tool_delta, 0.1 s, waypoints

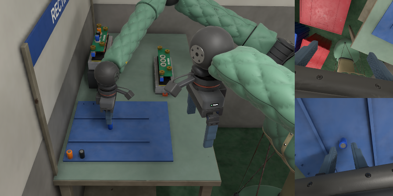R -134 809 925, -1 100 0, -4 0 -100, 33. L 134 508 558, 0 100 0, -21 0 98, 110. Base. Camera 876, 1 61 79, 100 -2 0

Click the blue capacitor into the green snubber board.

R500500525500501500500 L501499500500500500500 B500500500
